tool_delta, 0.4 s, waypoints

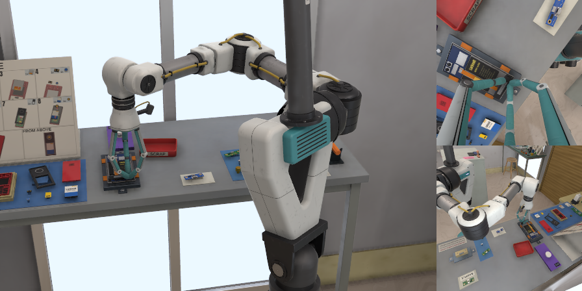R -241 866 1484, 0 100 0, 21 0 -98, 5, tips 0 -16 198, 4 4 200, -3 4 199. Base. Camera 901, 0 46 89, 100 0 0

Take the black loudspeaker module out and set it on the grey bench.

R500500494500500500541t500530487i464477476m535477477 B500500500
